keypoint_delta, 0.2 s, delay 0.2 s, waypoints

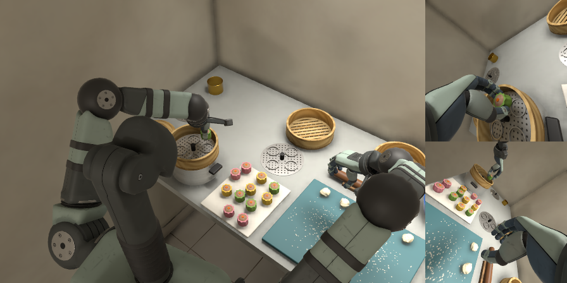R 270 861 681, -8 99 12, -54 -14 83, 34, tips 13 16 105, 18 63 105, 4 63 105, -11 62 102. L -87 873 890, 0 100 0, 4 0 -100, 22, tips 13 -20 104, 20 -55 105, 5 -55 105, -8 -36 49. Base. Camera 1022, -5 72 70, 100 7 0

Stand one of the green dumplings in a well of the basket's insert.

R499500500500499502505501495t500500500i500500500m500499500r500500500 L499533497499500514500501484t501494499i499504499m500502499r500500500 B500500500
